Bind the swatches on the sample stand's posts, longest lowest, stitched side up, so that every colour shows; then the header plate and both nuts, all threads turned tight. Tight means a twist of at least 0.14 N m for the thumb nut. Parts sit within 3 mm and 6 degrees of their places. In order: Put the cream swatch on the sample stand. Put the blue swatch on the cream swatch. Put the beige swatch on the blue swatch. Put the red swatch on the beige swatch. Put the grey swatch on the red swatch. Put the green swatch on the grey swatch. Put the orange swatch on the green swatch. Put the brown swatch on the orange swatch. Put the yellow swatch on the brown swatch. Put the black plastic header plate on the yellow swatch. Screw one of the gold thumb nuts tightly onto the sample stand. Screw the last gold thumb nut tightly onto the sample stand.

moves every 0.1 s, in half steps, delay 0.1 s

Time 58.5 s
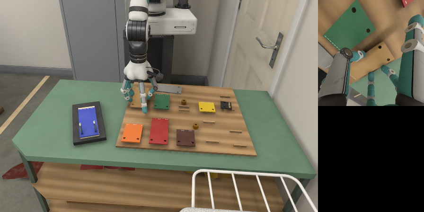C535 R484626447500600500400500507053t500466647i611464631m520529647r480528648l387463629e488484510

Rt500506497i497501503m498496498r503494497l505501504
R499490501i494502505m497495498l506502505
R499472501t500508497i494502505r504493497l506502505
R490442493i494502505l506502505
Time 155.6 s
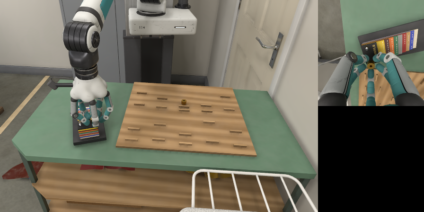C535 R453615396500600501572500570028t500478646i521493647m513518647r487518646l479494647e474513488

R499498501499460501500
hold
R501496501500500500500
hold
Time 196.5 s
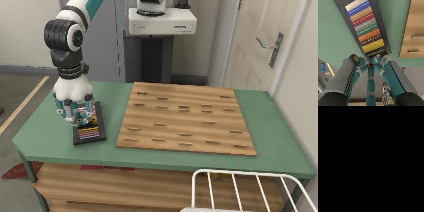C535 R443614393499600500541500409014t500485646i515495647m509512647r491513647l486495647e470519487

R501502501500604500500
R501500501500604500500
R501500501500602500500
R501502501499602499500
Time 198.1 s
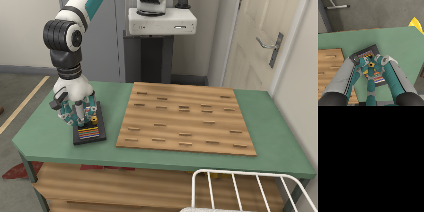C535 R443614393500600500462500592015t500485646i514495647m509513647r491513647l486496647e469519487

R500500503500582500500
R501500504500540500500
R501500504500510500500
hold
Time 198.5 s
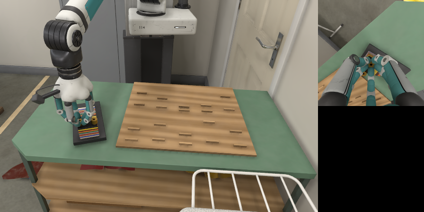C535 R443614393500600500509500600015t500485646i515495647m509513647r491513647l486496647e469519487

hold
Rt500504498i492503496m496494497r504493497l508503496
R501502504500498500500t500501500i499500500m500499500r500499500l501500500
R501502504500492500500t500499500i501500500m500501500r500501500l499500500
R500502503500484500500
R501502501500464500500t500499499i500500499m500501499r499501499l499500499
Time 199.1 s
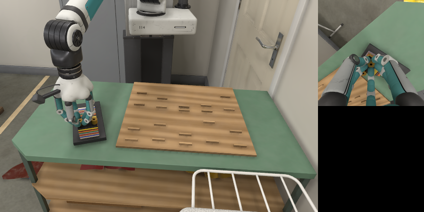C535 R443614393500600500505500600017t500483647i516495648m510513647r490514648l484495648e470519487

R501500501500442500500i501500499
R500498503500420500500t500495500i504498500m503503500r497504500l496499500
R500498503500406500500i506498499m504504500r497504500l495499500
R500498503500400500500i504499500m503503500r498503500
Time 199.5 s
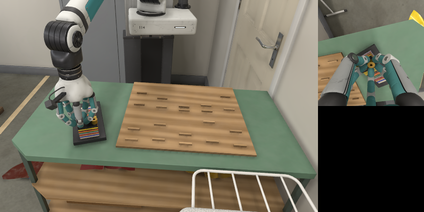C535 R443614393500600500457500590023t500480646i519494647m511516647r489516647l482494647e470519487

R500498503500398500500t500499500i501500500m501501500r499501500
R500498503500398500500
R501498501500398500500
R501498501500400500500
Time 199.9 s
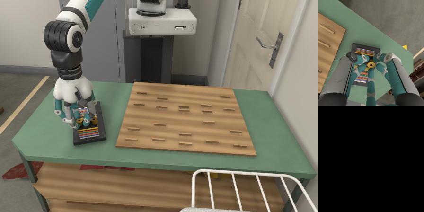C535 R443614394500600500406500533027t500478646i521493647m513518647r487518647l479494647e470519487

R500498503500400500500
R500498503500398500500
R500498503500398500500
R500500503500398500500
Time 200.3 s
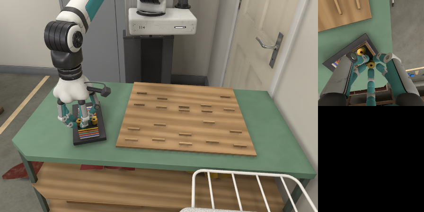C535 R443614394500600500410500457027t500478646i521494647m513518647r487518647l479494647e470519487

R500500503500398500500
R501498501500400500500
R501498501500400500500
R500498503500398500500
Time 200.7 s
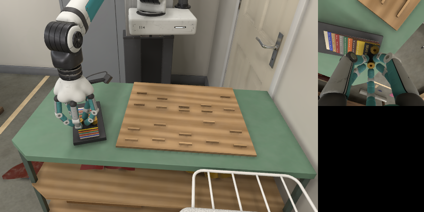C535 R443615393500600500466500406027t500478646i521494647m513518647r487518647l479494647e470519487

R500498503500398500500
R500500503500398500500i501498500
R501500501500398500500
R501498501500400500500
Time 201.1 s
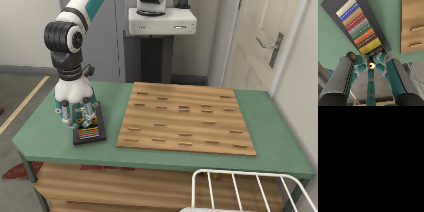C535 R443615394500600500542500409027t500478646i520493647m513518647r487518647l479494647e469519487

R500498503500400500500
R500498503500398500500
R500498503499398501500
R500500503500398500500
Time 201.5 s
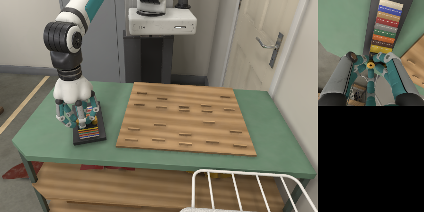C535 R443615393500600500594500465026t500478646i521493647m511517646r487518647l479494647e469520487

R500500503500398500500
R501498501500400500500
R501496501499400501500
R500498503499398501500
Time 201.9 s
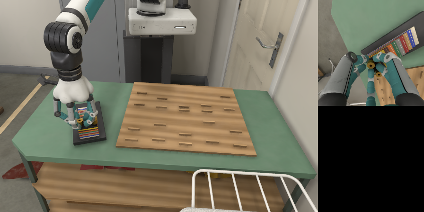C535 R443615393500600500591500541027t500478646i521493647m513517647r487518647l479494647e469520486

R500498503500398500500
R500500503500418500500
R500500503500460500500
R501498504500490500500r500503501
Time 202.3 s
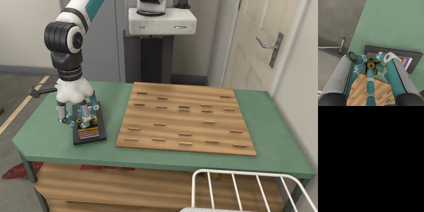C535 R443615393500600500547500588026t500478646i521493647m513517647r488515646l479494647e469520487

Rr500503501
R501498501
Rt500502500i497501500m498497500r501499501l504501500
Rt500504500i495502500m497496500r502496500l505501500
R500500503500502500500t500504500m497496500l506501500
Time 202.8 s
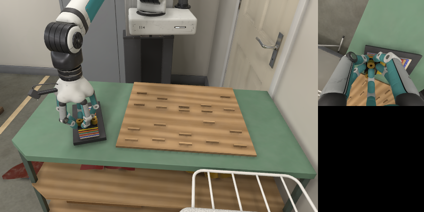C535 R443615393500600500546500589025t500479646i520493647m512517647r489517646l480494647e469520487

R500498503500504500500t500504501i495502500m497495500r503495500l506502500
R500496503500506500500t500504500i495502500m497495500r503496500l506502500
R500498503500510500500t500500499i500500499m499499499r502498500l501501499
R500498503500524500500t500503498i494502497m496495497r503496497l507502496
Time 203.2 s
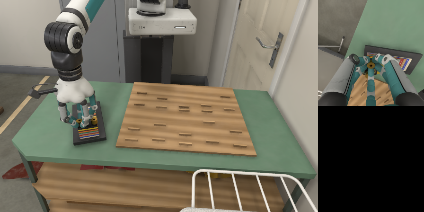C535 R443615394500600500548500588017t500483647i516495648m510513648r491513647l484495648e469520487

R501500501500544500500t500507496i490504494m493492494r505492494l511503493
R501498501500564500500t500509495i487505492m491489492r507489492l514504491
R500498503500584500500r506490493l514504492
R500496503499598501500t500508496
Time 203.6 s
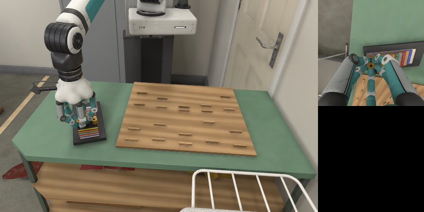C535 R443615394500600500573500568014t500484646i515495647m509512647r492512646l485495647e469520486

R500496503499602501500m492490493l513503493
R500496503500602500500i488504494
R500496503500600500500
R500496503500600500500
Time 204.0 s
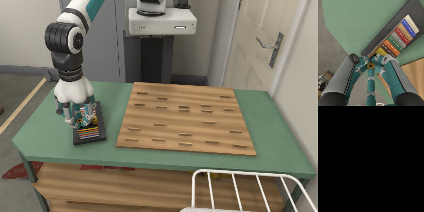C535 R443615393500600500600500498014t500484646i515495646m509512647r492512646l485495647e470520487

R500496503500602500500
R500498503500602500500
R500498503500602500500
R501496504500602500500
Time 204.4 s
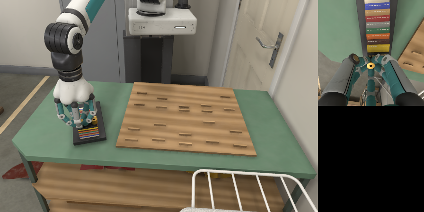C535 R443615393500600500570500428014t500484646i515495647m509512647r492512646l485495647e470520486

R501496504500600500500
R501498504500600500500
R501498504500602500500
R501496504500602500500i489505493r505489493
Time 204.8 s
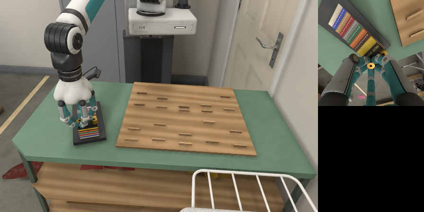C535 R443615393500600500499500400014t500484646i515495646m508512647r492512646l485495647e469520486

R501496504500600500500
R503498503500600500500
R503498503500602500500
R503496503500602500500
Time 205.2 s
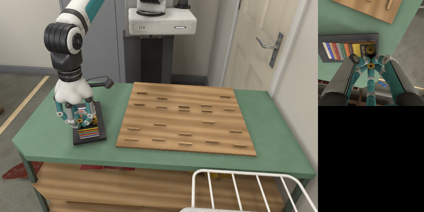C535 R443616393500600500429500429014t500484646i515496646m508512647r491512646l485495647e469520486

R503496503500600500500
R503498503499600501500
R503496503499602501500i488503494m493489493
R503496503499602499500
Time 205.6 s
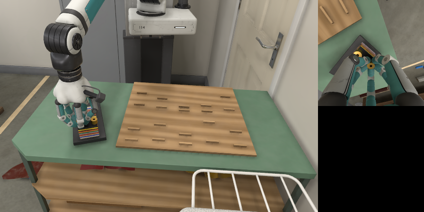C535 R442616393500600500400500499014t500484646i515496646m508512647r491512646l485495647e469520486

R503498503499602499500
R503498503500600500500
R501498501500600500500
R501498501500602500500
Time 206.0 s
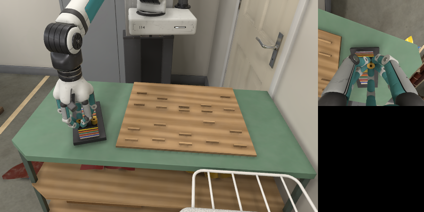C535 R443616394500600500428500570014t500484646i515495647m509512647r491512646l485495647e469520487

R501496501500602500500
R501498501500598500500
R501498501499566501500
R501496501499526501500
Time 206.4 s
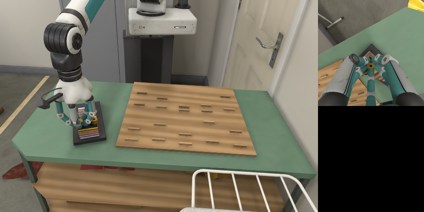C535 R443616394500600500498500600014t500484646i515495647m509512647r491512646l485495647e469520486

hold
hold
R501498501500498500500t500504498i493502496m496493496r503494497l508502496
R501498501500496500500t500501499i499500499m499499499r501499499l502500499
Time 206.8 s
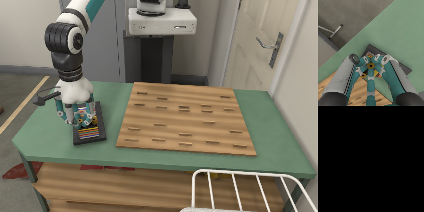C535 R443616394500600500509500600014t500484646i515495647m509512647r491512646l485495647e469519487

R501498501500492500500t500499500i501500500m500501500r500501500l499500500
R501498501500486500500r499500500
R500498503500466500500t500499500m500500499r499500500l499500500
R500498503500444500500t500499500i501499500m501500500r499500500
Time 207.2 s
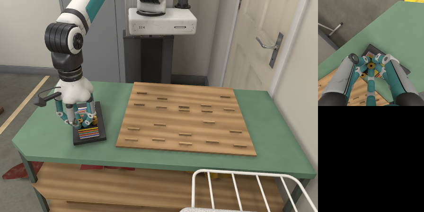C535 R443616393500600500503500600018t500483646i517495647m509514647r491514646l484495647e470520487

R500498503500422500500t500496500i503498500m503502500r498503500l496499500
R501498501500406500500l497499500
R501498501500400500500t500498500i503499500l497499500
R501498504500398500500
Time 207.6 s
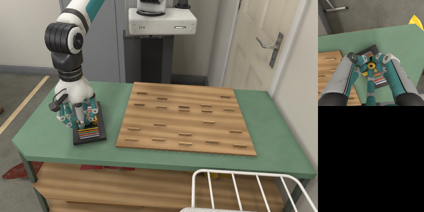C535 R443615393500600500448500586023t500479646i519493647m511515647r489515646l483493646e470520487

R500500506500398500500t500501500l495500501
R500498503500398500500m500501500l496499501
R499498501500398500500t500499500m501501500r500501500l498500500
R500498500500398500500t500499500
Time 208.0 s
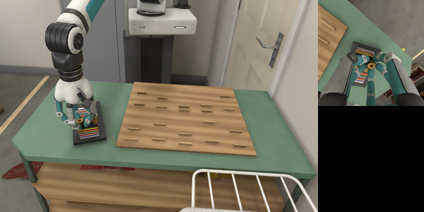C535 R443616394500600500403500524024t500480646i521493647m512516647r488516646l480493647e470519487

R500498503500400500500r499501500l500500499
R500496503500400500500
R500498503500398500500
R501498501500398500500
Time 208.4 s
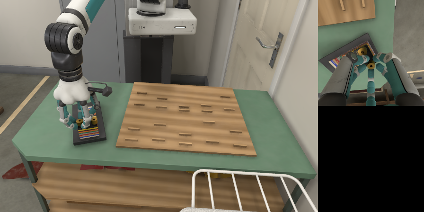C535 R443615394500600500414500449026t500479646i521493647m513517647r488517646l479493646e469519487

R501498501500398500500
R500498503500398500500
R500498503500400500500
R501498504500400500500
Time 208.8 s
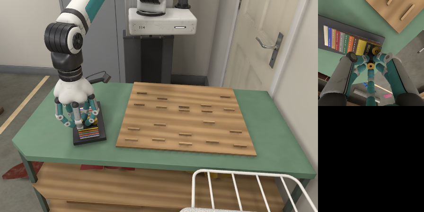C535 R443615393500600500476500403027t500479646i521496647m513517647r487517647l479493646e469520487

R501500504500398500500
R501500504501398501500i502495501
R500498503501398501500
R500498503500398500500i501500500
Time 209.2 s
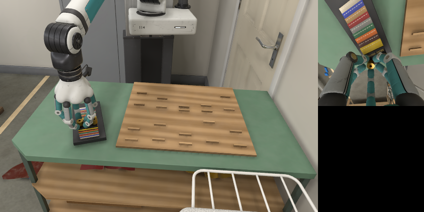C535 R443615394500600500551500414027t500479646i520493647m513517647r487517647l479493646e469520486

R500498503499398499500i500501500
R500498503500398500500
R501498504500398500500
R501500504500398500500m505501500
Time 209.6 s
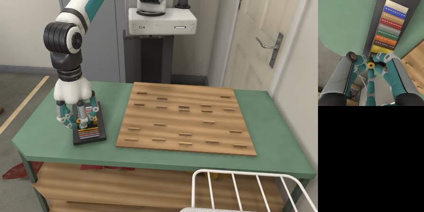C535 R443615393500600500597500475025t500479646i521493647m509517646r487517647l479493646e469520486

R500498503499400501500m503502500
R501498501499400501500m501501500
R501496501500398500500m499500500
R500498503500398500500
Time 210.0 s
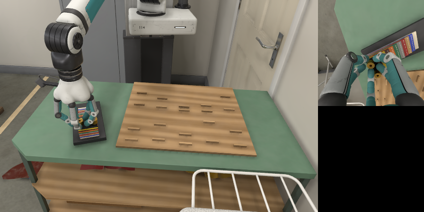C535 R443615394500600500587500550027t500479646i520493647m514518646r487517647l479493646e470520487

R500500503500418500500m499500500
R501500504500460500500r501504501
R501500504500490500500
Rr500505502
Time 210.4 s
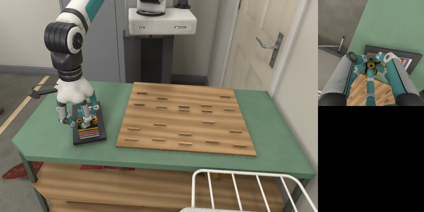C535 R443615393500600500546500589025t500479646i520493647m513518646r488515645l479493646e469520487

hold
Rt500502500i497501500m499498500r500500501l502501500
Rt500504500i495502500m498496500r501497501l504501500
R500500503500502500500t500504500m497496500
R501498501500504500500t500504500i495502500m497496500r502496500l504501500
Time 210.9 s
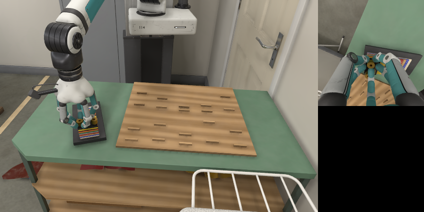C535 R443615394500600500546500589022t500481646i518494647m512516646r490515646l481494646e469520487

R501498501500506500500t500499500i497501500m497496500r503496500l504501500
R500498503499510501500i500500499m497496500r503496500l504501500
R500498503499522501500i500500499m500500499r500500499l505502500
R501498501500544500500t500504499i494502497m497496497r503496497l504501498
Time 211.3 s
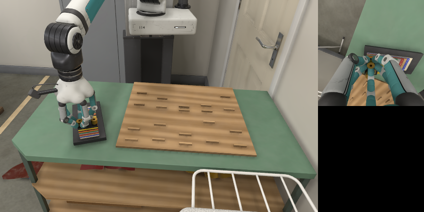C535 R443615394500600500550500587017t500481646i516494647m509513647r491512648l484495647e470520487

R500500500500566500500t500508497i489504495m494493494r506492494l508503494
R499498501500586500500i488504494m494492495l509502494
R500498503500596500500t500507497i487505494m493491494r506490494l510502494
R500498503500600500500t500508496i487505493m492490494r507489493l511502494
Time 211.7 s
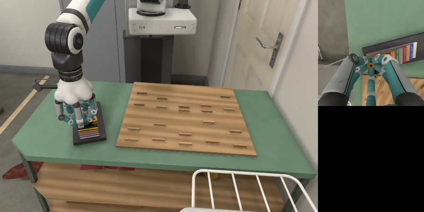C535 R443615394500600500585500553015t500483646i515495647m509512646r492512646l485496646e470520486

R500498503500602500500
R500498503500602500500i487504493r507489493
R500498503500600500500l511503494
R500498503500600500500
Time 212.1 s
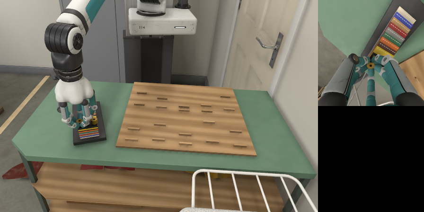C535 R443616393500600500598500479014t500483646i515495647m508512646r492512646l485496646e470520486

R500498503500602500500
R500498503500602500500
R500498503500602500500
R501498504500602500500
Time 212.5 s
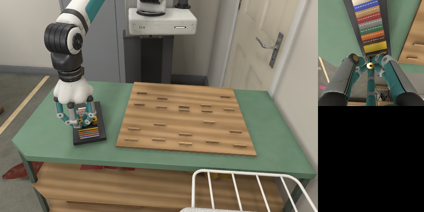C535 R443616393500600500555500416014t500484646i515495647m508512646r492512646l485496646e469520486

R501498504500600500500
R501498504500600500500
R501498504500602500500
R501498504500602500500
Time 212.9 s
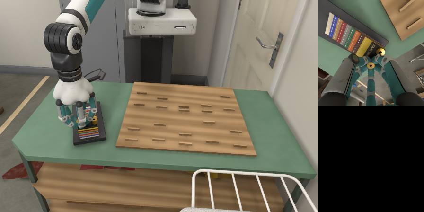C535 R443616393500600500480500402014t500484646i515495647m508512646r492512646l484496646e469520486

R501498504500600500500
R501498504500600500500
R501498504500602500500
R503498503500602500500
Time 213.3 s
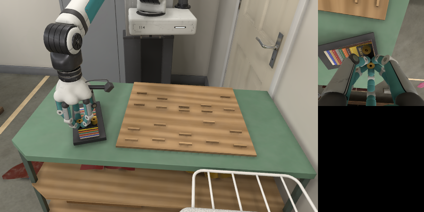C535 R442616393500600500417500444014t500484646i515495647m508512646r492512646l485496646e469520486

R503498503500602500500
R503498503500600500500
R503498503500600500500t499508496i486503493m493490493l510502495
R503498503500602500500
